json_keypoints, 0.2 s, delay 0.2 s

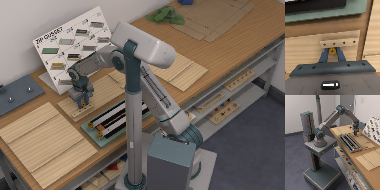R 256 543 23, 1 1 -100, -87 49 0, 28. Base. Camera -816 -141 1379, 65 23 -72, 34 -94 0
{"arm": {"points": [255.0, 541.6, 143.0, 276.8, 531.0, 23.0, 235.2, 554.6, 22.9]}, "base": [0.0, 0.0, 0.000]}

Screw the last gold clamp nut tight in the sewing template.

{"arm": {"points": [255.1, 542.3, 152.7, 272.1, 534.4, 32.8, 240.1, 552.6, 32.7]}, "base": [-0.1, 0.0, 0.000]}
